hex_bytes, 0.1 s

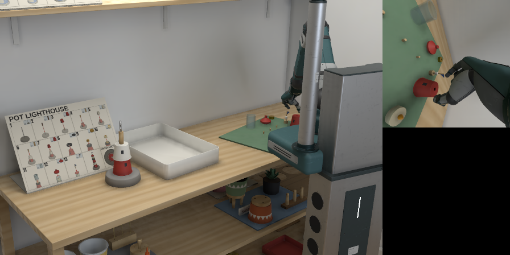R 515 725 2328, 45 83 33, -58 0 81, 39, tips 15 10 124, 15 84 125, 7 43 74. Base. Camera 833, 0 33 94, 100 0 0

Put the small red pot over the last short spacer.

8107F583A81381D80E98B800800800800800800800800800800800800
